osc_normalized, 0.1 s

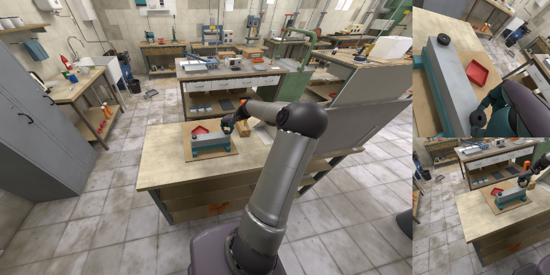R 623 -104 151, -1 -2 -100, 80 60 -2, 15, tips 13 25 124, 16 65 126, 7 45 62, -10 43 56, -22 42 51. Base. Camera 24 137 709, 71 -14 -69, -19 -98 0

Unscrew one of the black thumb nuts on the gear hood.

[-0.001, -0.003, 0.001, 0.001, 0.012, 0.348, 1.00, 0.008, -0.002, -0.002, 0.000, 0.000, 0.000, 0.000, 0.000, 0.000, 0.000, 0.000, 0.000, 0.000, 0.000, 0.000, 0.000, 0.000, 0.000]
